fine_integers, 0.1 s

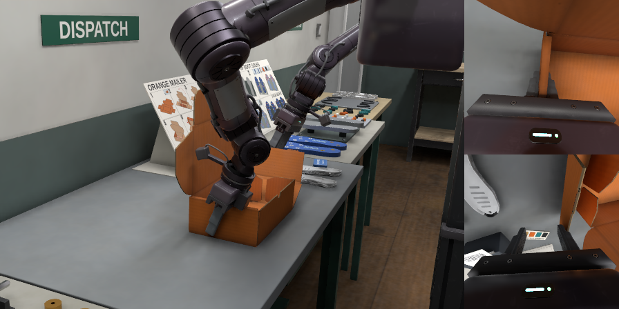R 394 -262 106, 38 19 -91, 0 98 21, 60. L 394 116 23, 37 0 -93, -1 -100 0, 9. Base. Camera -47 1068 477, 38 -89 -27, -92 -40 4
39409,-26175,10598,610,27407,2850,5960,39394,11592,2302,-30862,123,-5848,916,0,0,0

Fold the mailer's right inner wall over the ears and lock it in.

39365,-22225,11424,610,27422,2846,5969,39477,11560,2047,-30866,73,-6029,735,14,-4,-1
